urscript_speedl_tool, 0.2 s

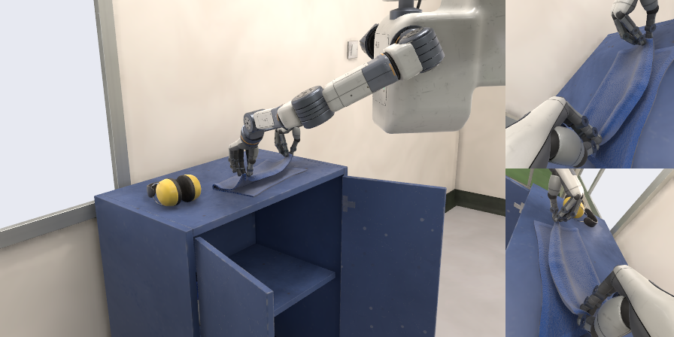R 103 470 1765, -7 99 -8, -96 -9 -27, 2, tips 15 31 124, 19 47 125, 6 48 126, -13 49 122, -28 50 110. L -29 471 1557, -3 100 9, 38 10 -92, 0, tips 14 -40 124, 23 -45 124, 4 -53 126, -13 -48 122, -28 -50 110. Camera 1435, -1 28 96, 100 3 0

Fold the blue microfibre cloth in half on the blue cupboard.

speedl(in_tool([0.000, 0.000, 0.000, 0.00, 0.00, 0.00]), a=5) # right
rq_move(165) # right
set_thumb([-0.007, -0.148, 0.026]) # right
set_index([0.004, 0.176, 0.016]) # right
set_middle([-0.003, 0.132, 0.010]) # right
set_ring([-0.001, 0.105, 0.006]) # right
set_little([-0.001, 0.108, -0.004]) # right
speedl(in_tool([0.000, 0.000, 0.000, 0.00, 0.00, 0.00]), a=5) # left
rq_move(168) # left
set_thumb([-0.011, 0.179, 0.030]) # left
set_index([0.008, -0.158, 0.011]) # left
set_middle([0.002, -0.126, 0.006]) # left
set_ring([-0.001, -0.107, 0.001]) # left
set_little([-0.001, -0.108, -0.004]) # left
